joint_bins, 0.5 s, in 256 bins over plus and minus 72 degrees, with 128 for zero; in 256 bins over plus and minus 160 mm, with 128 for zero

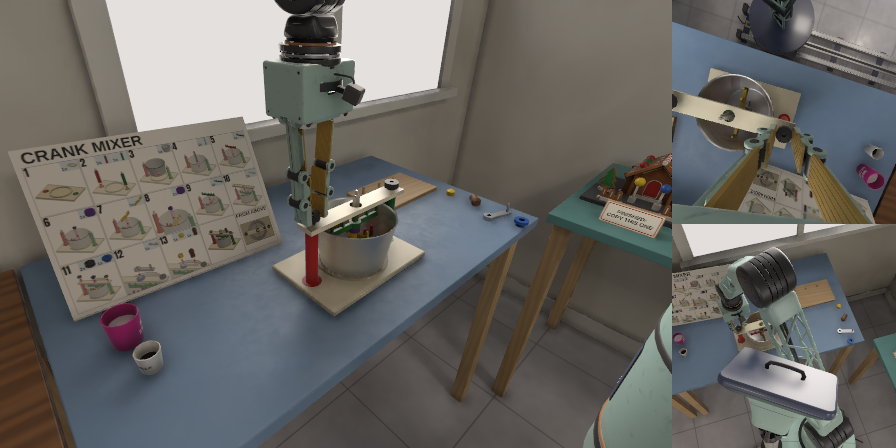R joints -38 32 120 0 29 -170, 533 398 179, 0 0 -100, -46 89 0, 31. Torso joints 150. Base. Camera -10 607 488, 78 -37 -51, -41 -91 3

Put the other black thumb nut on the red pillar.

127 128 129 128 128 129 27 128 128 128 128
